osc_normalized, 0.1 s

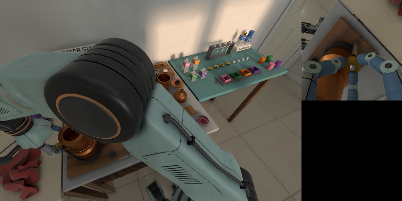R 375 368 137, -6 -11 -99, 100 5 -6, 22, tips 0 -19 146, 20 7 146, -13 11 145. Base. Camera 43 170 627, 53 -33 -78, -52 -85 0

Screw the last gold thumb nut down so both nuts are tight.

[0.000, 0.000, 0.000, 0.000, 0.000, 0.000, 0.72, 0.000, 0.000, 0.000, -0.007, 0.007, 0.000, 0.000, 0.000, 0.000, 0.000, 0.000, 0.000]
